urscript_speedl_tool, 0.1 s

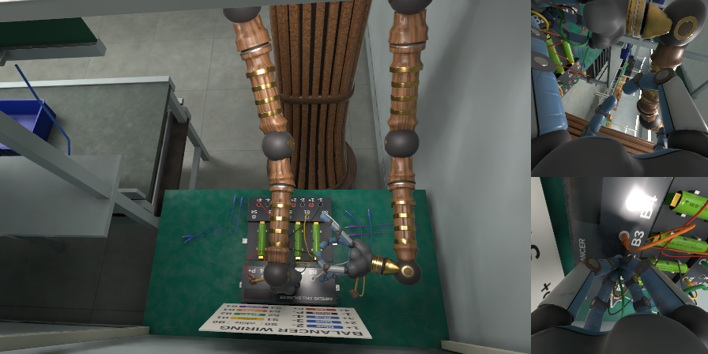R -50 1345 143, 9 99 7, 57 -11 81, 5, tips 0 -12 180, 11 0 181, 1 13 180, -13 3 182. L 65 1138 211, -93 21 30, -37 -54 -76, 21, tips 0 20 163, 143 0 160, 0 -20 163, -146 0 157. Base. Camera 1466, -9 92 39, 99 10 0

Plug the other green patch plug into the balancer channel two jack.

speedl(in_tool([0.003, 0.001, 0.029, -0.01, -0.09, -0.01]), a=5) # right
rq_move(255) # right
set_thumb([0.000, 0.015, -0.010]) # right
set_index([-0.015, 0.000, -0.020]) # right
set_middle([0.000, -0.015, -0.020]) # right
set_ring([0.020, 0.000, -0.020]) # right
speedl(in_tool([-0.004, -0.002, -0.001, 0.00, 0.00, 0.00]), a=5) # left
rq_move(228) # left
set_thumb([0.000, 0.000, 0.000]) # left
set_index([0.000, 0.000, 0.000]) # left
set_middle([0.000, 0.000, 0.000]) # left
set_ring([0.000, 0.000, 0.000]) # left
set_base([0.000, 0.000, 0.00])
